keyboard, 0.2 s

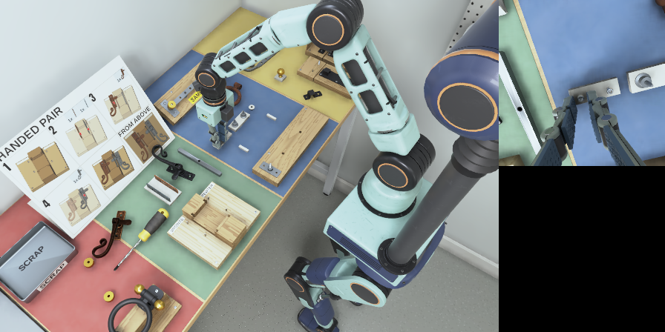R -96 1011 770, 1 100 0, 58 0 82, 18. Base. Camera 1045, 0 83 55, 100 1 0

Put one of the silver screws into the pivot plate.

> x18
